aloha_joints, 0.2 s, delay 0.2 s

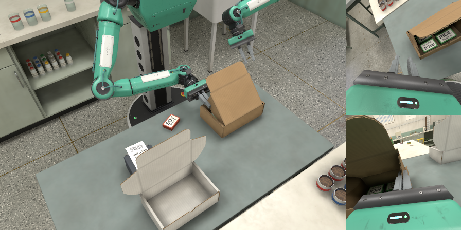R joints 38 35 -78 114 -40 -76 93, 604 -112 110, 99 -2 -10, -3 -100 -5, 2. L joints 82 46 -95 133 34 -84 51, 543 155 191, 69 -1 -72, -47 -76 -44, 24. Torso joints 677. Base. Camera 1301 -702 1048, -58 34 -74, 54 84 -5
[1.425, 0.805, -1.657, 2.318, 0.595, -1.474, 0.886, 0.21, 0.669, 0.604, -1.357, 1.988, -0.697, -1.332, 1.616, 0.02, 0.677, 0.000, 0.000, 0.000]

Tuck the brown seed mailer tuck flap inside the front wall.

[1.589, 0.759, -1.612, 2.212, 0.941, -1.459, 0.531, 0.65, 0.669, 0.604, -1.356, 1.990, -0.691, -1.331, 1.615, 0.04, 0.677, 0.000, 0.000, 0.000]
